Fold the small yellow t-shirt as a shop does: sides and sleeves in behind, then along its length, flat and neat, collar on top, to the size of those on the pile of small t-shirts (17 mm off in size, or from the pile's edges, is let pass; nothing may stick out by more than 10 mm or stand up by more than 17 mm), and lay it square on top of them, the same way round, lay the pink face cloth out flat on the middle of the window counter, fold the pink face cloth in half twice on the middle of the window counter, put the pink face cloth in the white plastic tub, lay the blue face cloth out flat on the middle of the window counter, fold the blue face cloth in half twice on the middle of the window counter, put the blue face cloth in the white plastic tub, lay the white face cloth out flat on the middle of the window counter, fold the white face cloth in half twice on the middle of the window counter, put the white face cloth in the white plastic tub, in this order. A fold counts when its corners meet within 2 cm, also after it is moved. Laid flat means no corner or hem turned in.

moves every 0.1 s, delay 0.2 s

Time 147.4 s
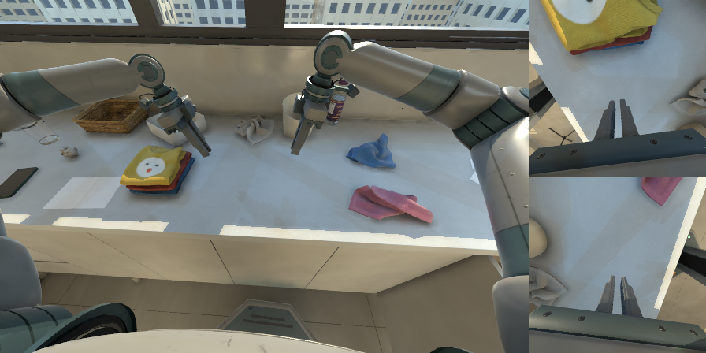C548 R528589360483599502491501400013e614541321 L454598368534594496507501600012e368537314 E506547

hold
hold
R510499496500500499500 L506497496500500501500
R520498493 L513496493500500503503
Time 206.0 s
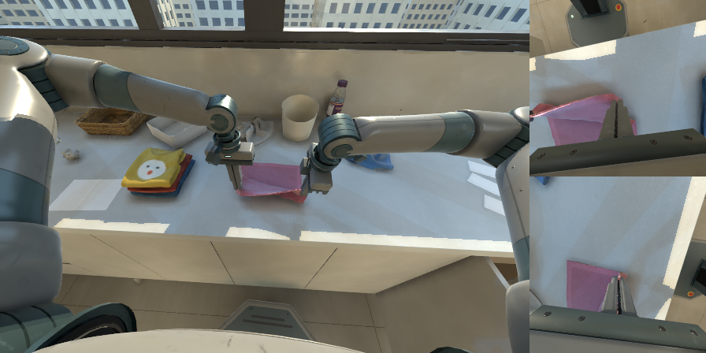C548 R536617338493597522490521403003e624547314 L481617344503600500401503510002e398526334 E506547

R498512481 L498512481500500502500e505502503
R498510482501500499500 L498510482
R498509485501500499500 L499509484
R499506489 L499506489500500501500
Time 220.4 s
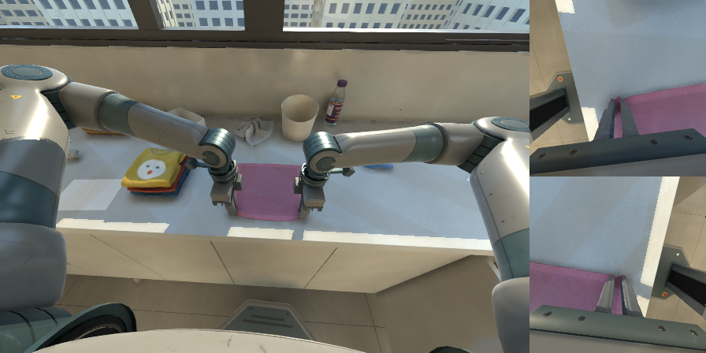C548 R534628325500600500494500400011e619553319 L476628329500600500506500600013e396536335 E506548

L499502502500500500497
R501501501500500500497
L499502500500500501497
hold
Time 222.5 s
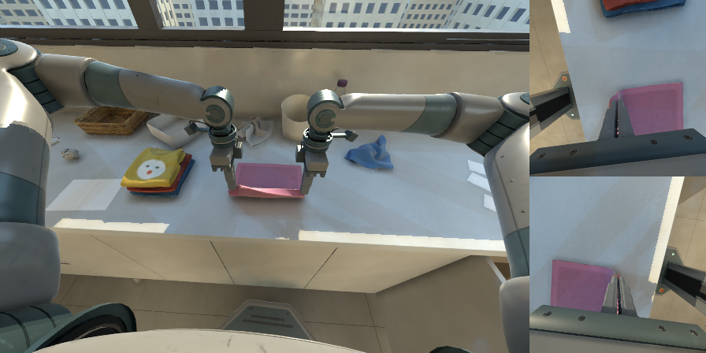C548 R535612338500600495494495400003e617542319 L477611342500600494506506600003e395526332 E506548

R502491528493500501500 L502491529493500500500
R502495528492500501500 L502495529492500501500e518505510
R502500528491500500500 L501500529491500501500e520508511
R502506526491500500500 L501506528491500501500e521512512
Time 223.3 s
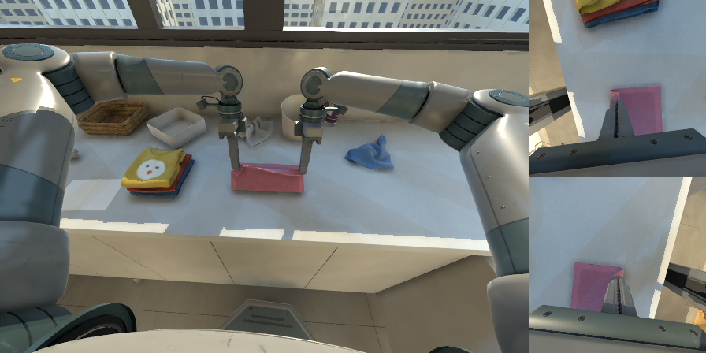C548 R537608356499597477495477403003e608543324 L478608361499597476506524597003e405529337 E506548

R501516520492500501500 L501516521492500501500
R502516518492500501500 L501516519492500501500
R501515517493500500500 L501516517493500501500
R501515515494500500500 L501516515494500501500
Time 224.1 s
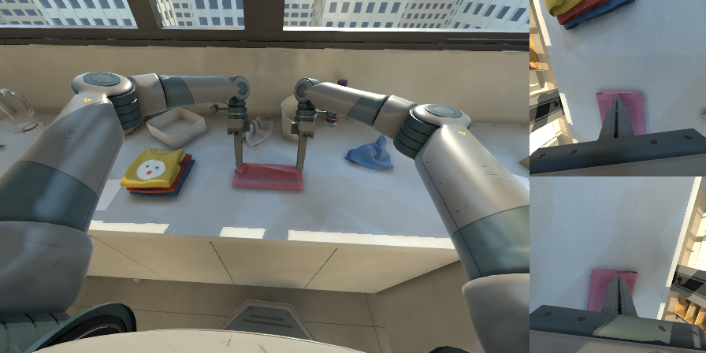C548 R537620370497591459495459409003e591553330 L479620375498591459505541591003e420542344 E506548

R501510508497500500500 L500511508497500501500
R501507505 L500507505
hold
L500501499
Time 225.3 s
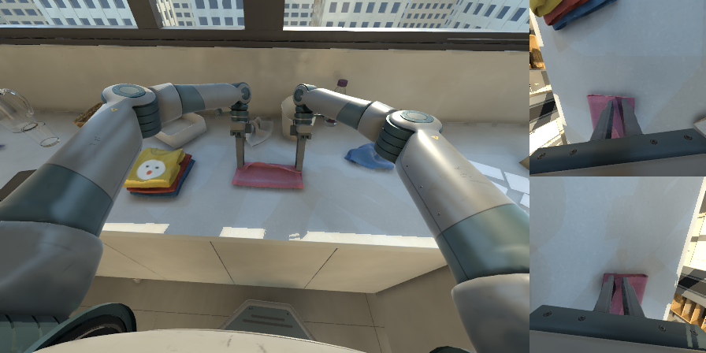C548 R538625375497590456495456410020e584556331 L479625380497590456505544590020e427547345 E506548

R500498506511500500500e513491497 L501498507512500499500
R501499508511500500500 L501498509511500499500
R501499509510500500500 L501498510510500499500
R501499511509500500500 L501499511509500500500
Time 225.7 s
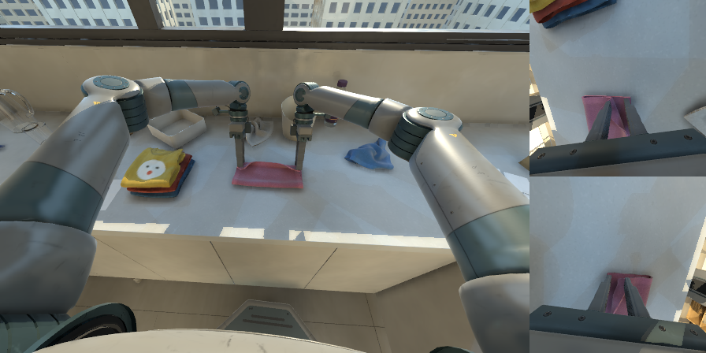C548 R538625377498595469494469405030e591554330 L479625383498595469505531595030e421543344 E506548

R501499512509500500500 L501499511509500500500
R501500513509500499500 L501500512509500500500
R501500512509500499500 L501500512509500499500
R500500510509500500500 L501500510509500499500e497496499
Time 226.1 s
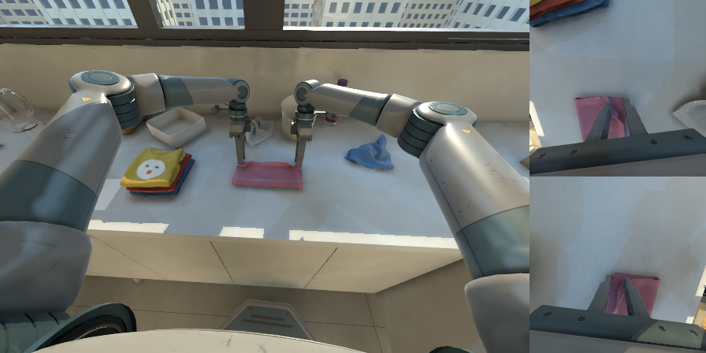C548 R538624381499598480494480402030e594551329 L479624387499598480506520598030e419541343 E506548

R500499507509500500500 L500499508509500499500e496495499
R501496504507500500500 L500496505508500500500
R501492502506500500500 L500492502506500500500
R501486501505500500500 L501486501505500500500
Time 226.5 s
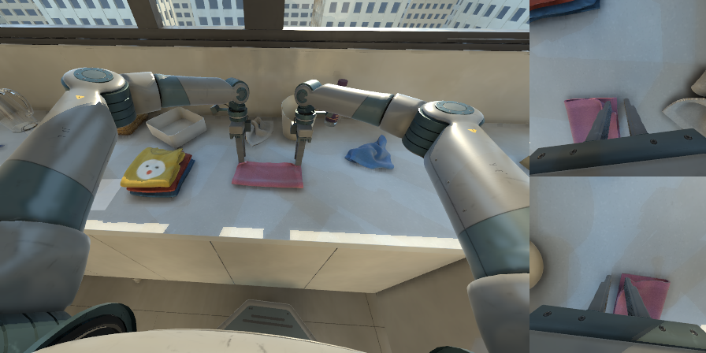C548 R538625385499600490494490401030e596550328 L480625391499600490506510599030e417539342 E506548

R501480501504500500500 L500480501504500500500
R500474500504500500500 L501474500504500500500
R500473500504500500500 L500473499503500500500
R500480499 L500479499
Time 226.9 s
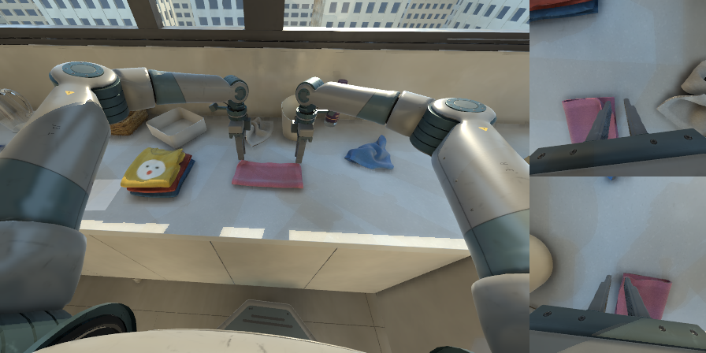C548 R539621386500600497494497400030e599548327 L480621392499600497506503600030e415536341 E506548

R500489499 L500489499501500500500
hold
hold
L500499499
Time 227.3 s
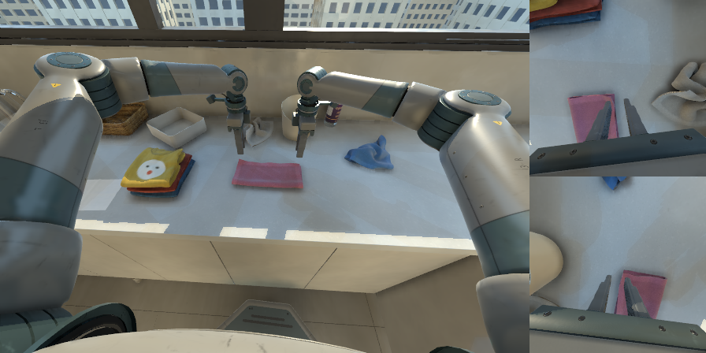C548 R538614387500600500494500400030e600544327 L480614392500600500506500600030e413532341 E506548

hold
hold
hold
L500498499
hold
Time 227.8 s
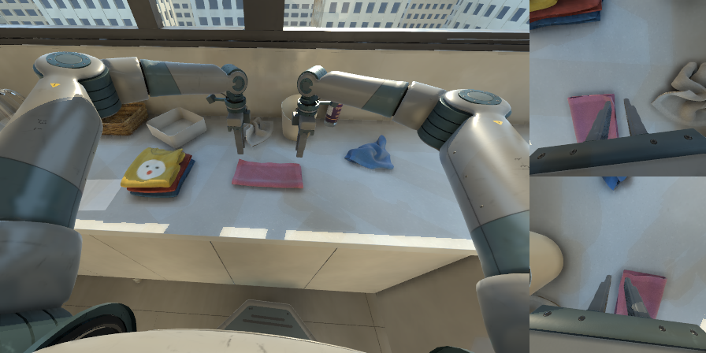C548 R538614386500600500494500400030e600544327 L480614392500600500506500600030e413532341 E506548

hold
L500500492500500500494
L499501486500500500485e495499498
L499503481e493498497
L499505480501500500493e492499497
L499509483e495503499
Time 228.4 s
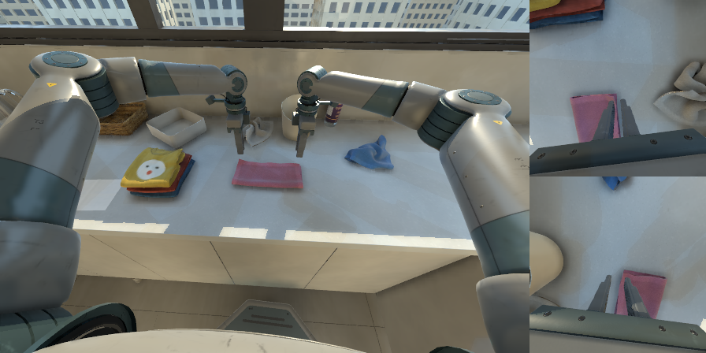C548 R538614386500600500494500400030e600544327 L479615389500600500506500600015e412532340 E506548

L500512488500500500500
L500517493
L501521498
L500521501
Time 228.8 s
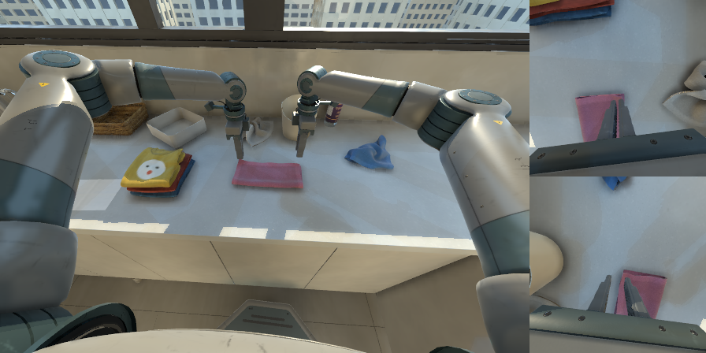C548 R538614387500600500494500400030e600544327 L479618385500600500506500600005e409531339 E506548

L501520502
L501516503
L501513503
L500508502
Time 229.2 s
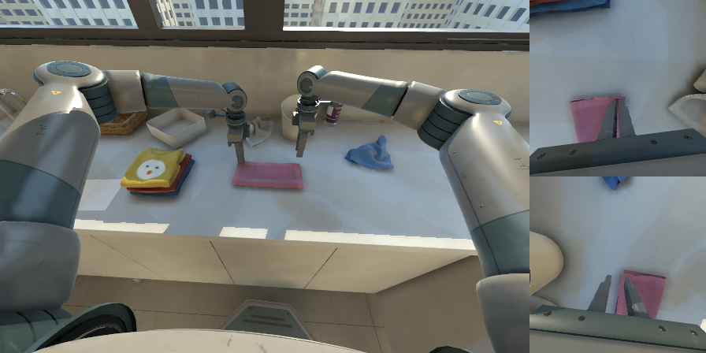C548 R538614386500600500494500400030e600544327 L479625385500600500506500600005e410536340 E506548

hold
hold
hold
L500495500500500500505
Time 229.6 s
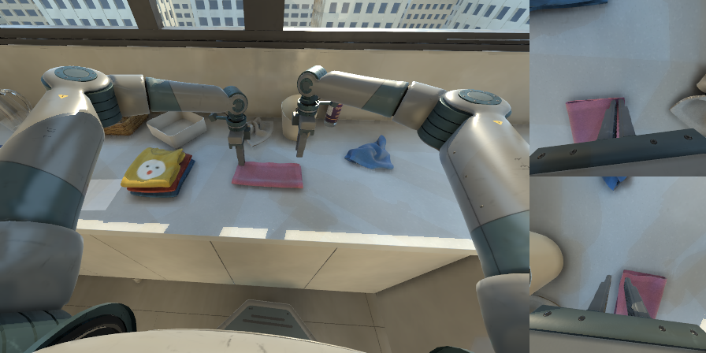C548 R538614387500600500494500400030e600544327 L480628386500600500506500600005e411538341 E506548

L499487500500500500510
L500478499e500488498
L500471498501500500504e501483498
L500470498
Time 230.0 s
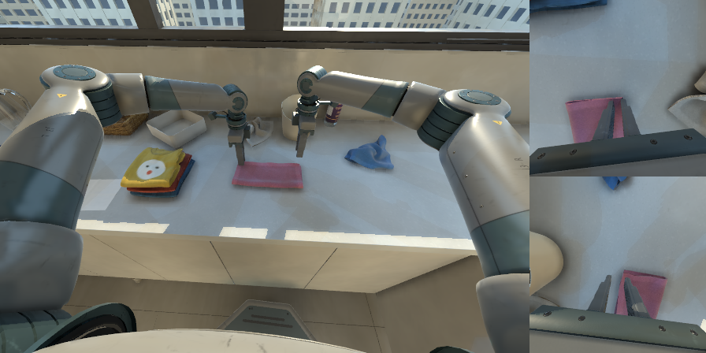C548 R538614386500600500494500400030e600544327 L479626386500600500506500600015e411537340 E506548

L500474499500500500500
L500483499
hold
hold
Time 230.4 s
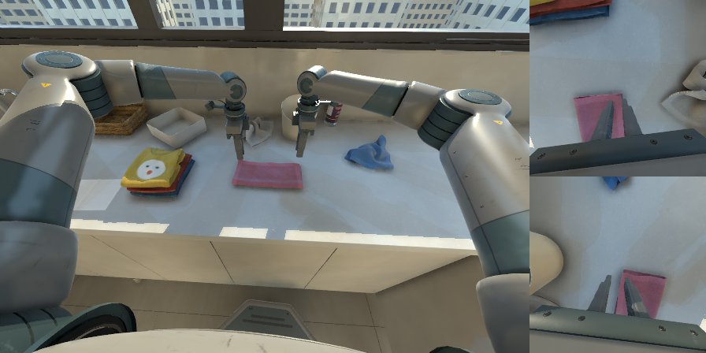C548 R538614387500600500494500400030e600544327 L479617386500600500506500600019e410532340 E506548

hold
R502497493500504500500 L504497498500504500503
R503495487501508500500 L508495498499508500504
R504494482502511500500 L512493498499511500500
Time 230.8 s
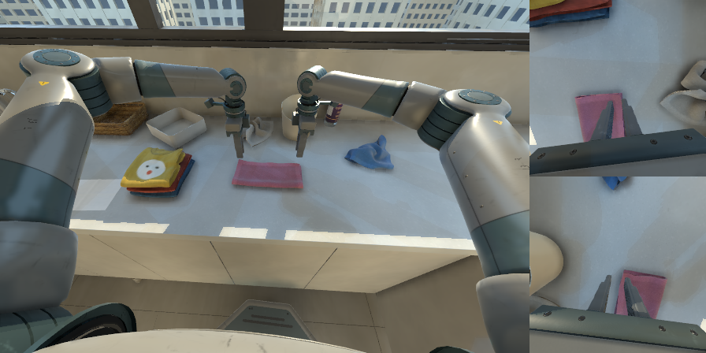C548 R538614386500600500494500400030e600544327 L479615386500600500506500600019e410531339 E506548

R505494480502513500503 L514493497498513500503
R505494478502515501500e516494493 L516493497498515499500
R505494477501517501500 L518493497498517499503
R504495476501518501500 L519493497498518499500
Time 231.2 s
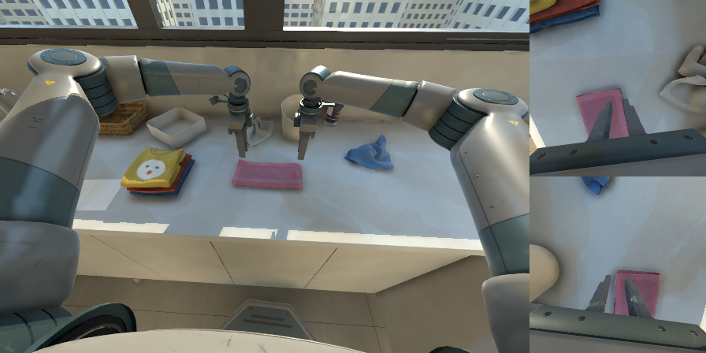C548 R540613381500600502481502402033e604543325 L483614386500600498519502598026e412531340 E506548

R503495475502520501500 L521493496498520499503
R503496475502521501500 L523494496498521499500e524500506
R503496475502522501503 L524494496497522499503e526501506
R502497476502522501500 L525495496497522500500
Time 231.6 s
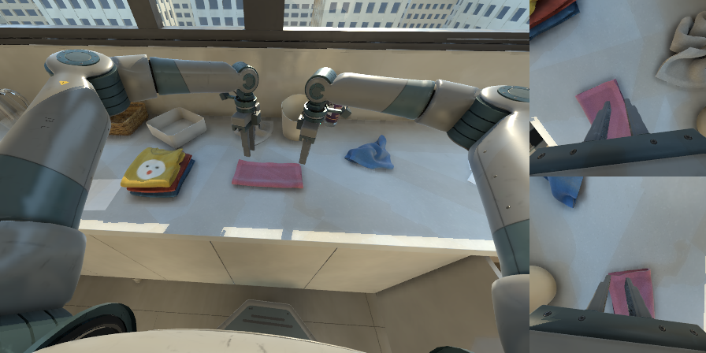C548 R541611373500600505460504408033e610541322 L490611385500600495540504592032e418532342 E506548

R501498478502523501500 L526497497497523499500
R500498481502524501500 L528499496498524499500
R499499483502525501500 L528500495498525498500
R498500485502525502500 L529501495499525497500
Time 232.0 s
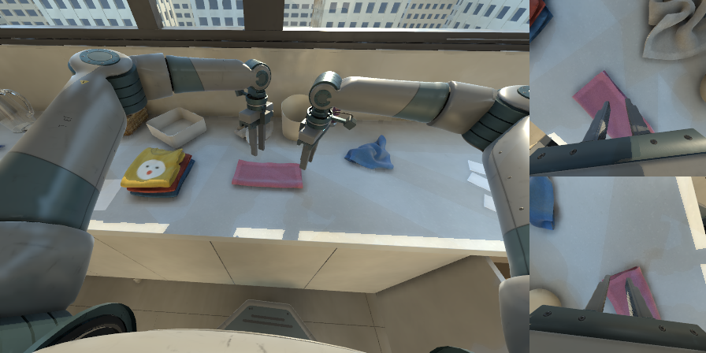C548 R541611366500600508437506422036e615540319 L498610384499600492563507578035e426532344 E506548

R497501486502525502500e501498499 L530502496499524497500
R495503487501524503500 L530504495499524497500
R494505488501524503500 L530505496499524497500e531509503
R493507489501523503500 L529506495499524497500e530508502
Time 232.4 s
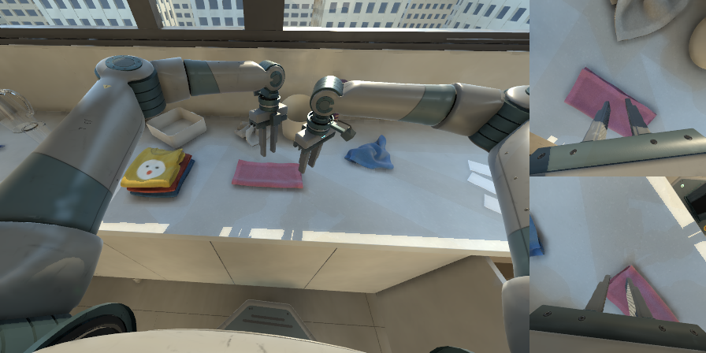C548 R541611361501599510417506444036e617539318 L508611383499599490582506556035e435535345 E506548

R492508490501523502500 L529507496499523497500
R492509491501522502500 L528509495499522497500
R491509492501521502500 L528509495499520497500
R491510494502520502500 L526509496499519498500
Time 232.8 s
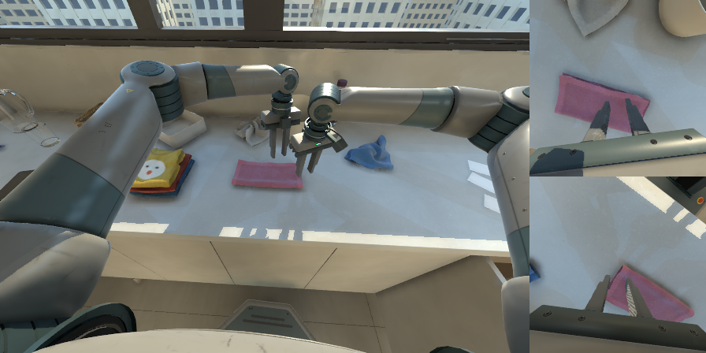C548 R538613358501599511405504469036e617540318 L518613382499599488595504531035e444537346 E506548

R491510495502518502500 L525509496499518498500
R491509496501517502500 L523509496499517498500
R491509497501515502500 L521509496499516498500
R491508498501514502500 L518508497500514498500
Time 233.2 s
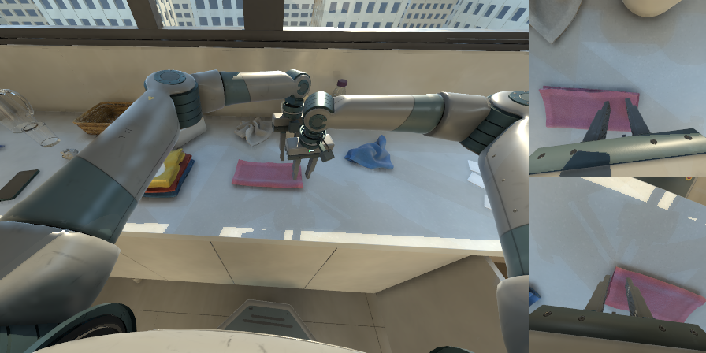C548 R536617356501599513400502491036e615542320 L527617380499599487600502509035e454541346 E506548

R492507499501512501500 L516507497500512498500
R494504499501508501500 L511505497
R497502499 L505502498500504499500
hold
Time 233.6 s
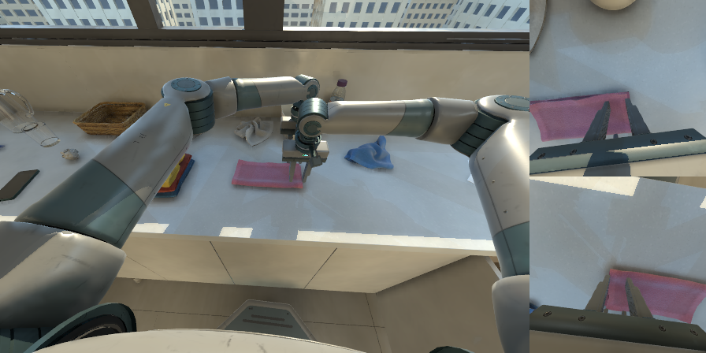C548 R533620356501599514400500507036e613544321 L534620380499599486600500493035e461545345 E506548

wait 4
L498499499
hold
hold
hold
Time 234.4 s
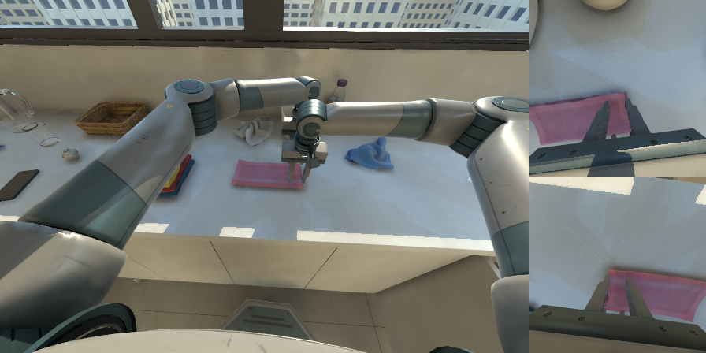C548 R533620356501599514400500509036e612545321 L535620379499599486600500490035e462546345 E506548

R499501499 L499501499
R499505499 L499505499e506502500
R499509499 L499509499
R499512499 L499512499
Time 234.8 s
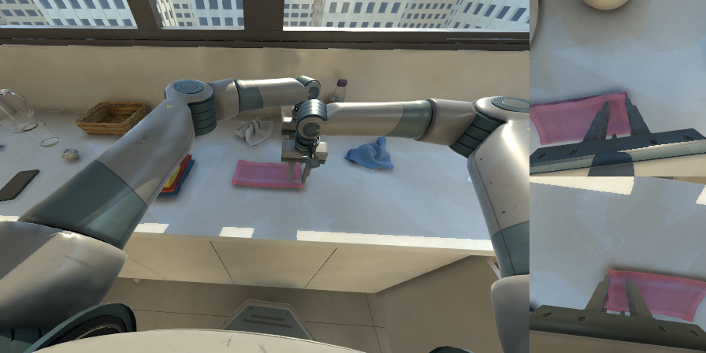C548 R533621356501599514400500509036e612545321 L534621380499599486600500490035e462546345 E506548

R499513499 L499513499
R499513499 L499513499
R499511499 L499511499
R499508499 L499508499
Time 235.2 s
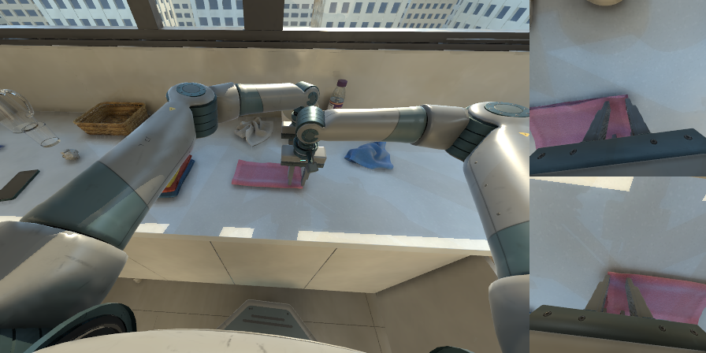C548 R533625356501599514400500509036e612547321 L534625380499599486600500490035e462547345 E506548

L499504499
R500502499
hold
hold
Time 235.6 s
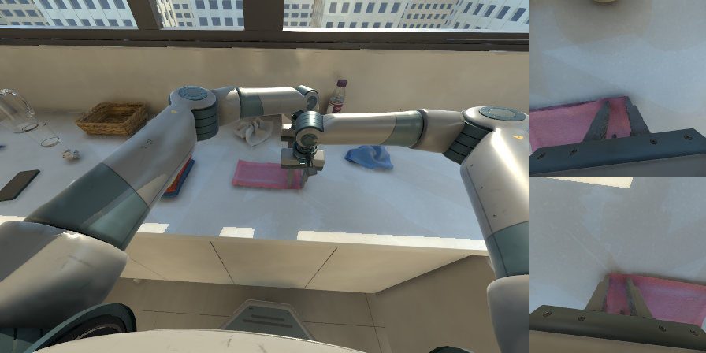C548 R532628356501599514400500509036e612550322 L534627380499599486600500490035e463549345 E506548

hold
R499501500499500500496 L498502499500500500496
R498501500 L497502499
R497501500500500499496 L496502499500500500496
R496501499 L495502499
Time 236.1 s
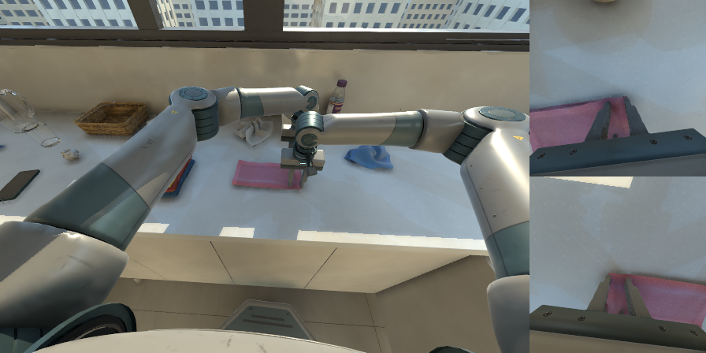C548 R532628356501599514400500509032e612550322 L534628380499599486600500490032e463549345 E506548

R496501499500500499496 L495501499500500500496
R495501499 L495501499
R495501500500500500496 L495502499500500500496
R495501500 L495502500
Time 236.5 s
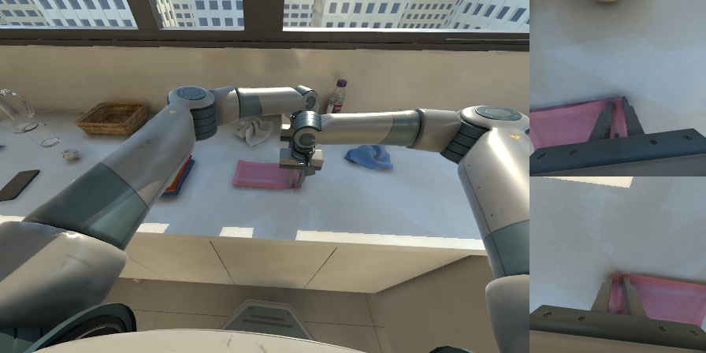C548 R532628356502599514400500509024e611550322 L533627380499599486600500490024e462549345 E506548

R496501499500500500496 L495502500500500500496
R496501499 L494502499
R496501499500500500496 L494502499500500500496
R495501499
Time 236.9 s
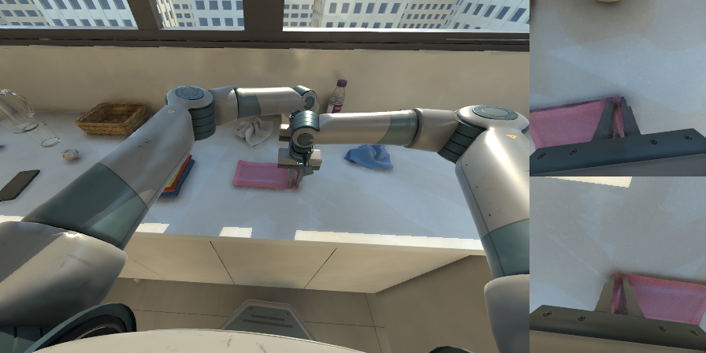C548 R530628356502599514400500509017e610550323 L533628380499599487600500490016e461549346 E506548

R496501499500500500496 L496502499500500500497
hold
R499502499499500500497 L497502499500500500497
Re499500501
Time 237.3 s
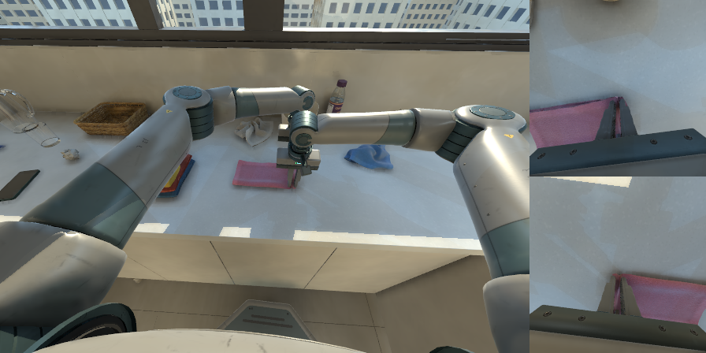C548 R529628356502599514400500510011e609550323 L532627380499599487600500490010e460549346 E506548

L498502499499500500497
hold
R499502499500500500497
R499502499500500500505
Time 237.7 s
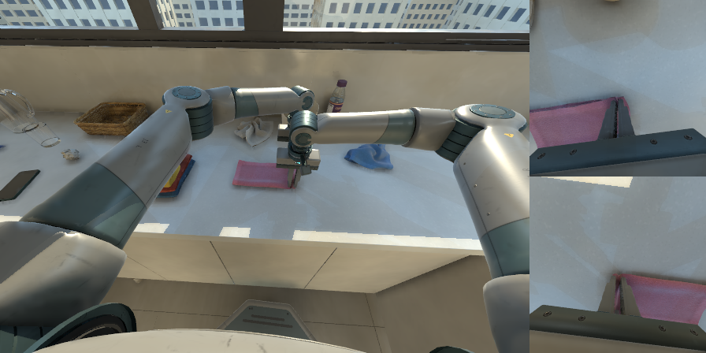C548 R529628357502599514400500510010e609549324 L531628380499599486600500490004e459549346 E506548

R499501499 L498501499
R497497499 L497498499500500500505
R495493499 L495494500
R493489499 L493489500500499499505
R491486499500500499500 L491486500
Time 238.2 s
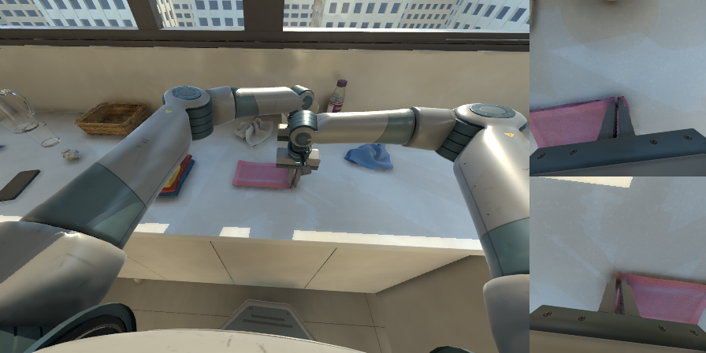C548 R529627356502599514400500510009e609549324 L531627380499599486600500490005e459549346 E506548

R490484499500500499505 L489483499
R488483499 L488482500500500499500e491489501
R488482500500500499500 L488482500
R487482500500500498500 L487482501500500499500
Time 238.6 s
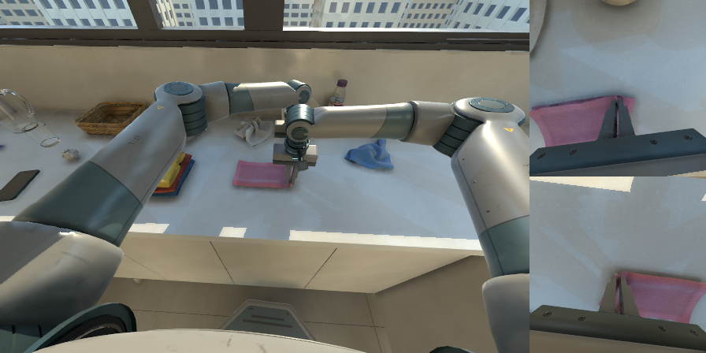C548 R526623356502599514400501510008e606547324 L528623380500599486600499491005e456547346 E506548

R485481500 L485481501500500498500
R483481500500500497500 L483481500
R481480500 L481480501500500497500
R481481500500500497500 L481481501
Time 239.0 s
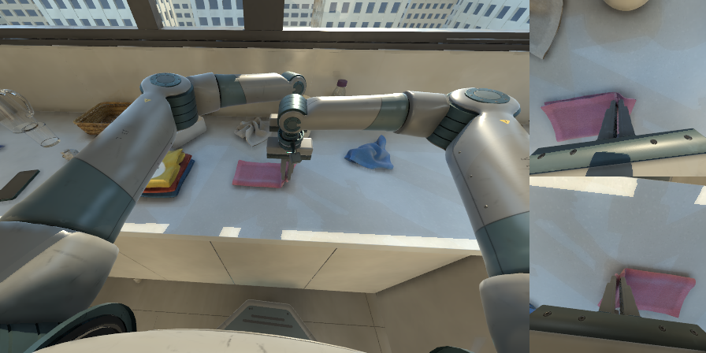C548 R522617357504599514401503510008e602543326 L524617381501599486600497491005e451543346 E506548

R486486500 L485486501500500498500
hold
hold
hold
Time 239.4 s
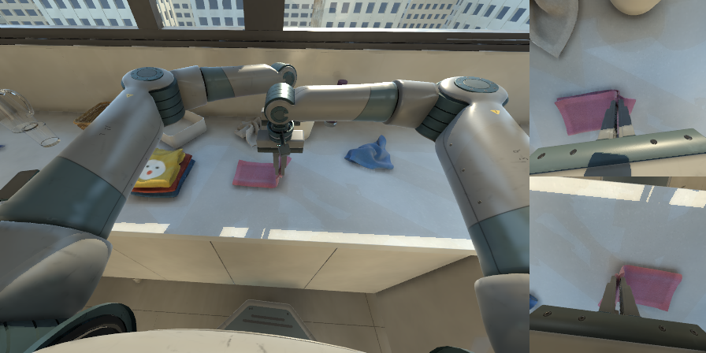C548 R517612357507599514401506510008e595539328 L519611381504599486599495491005e444540346 E506548

hold
hold
R492496499499500498500e487495503 L492496500500500498500
R484492500499500497500 L484493501500500496500
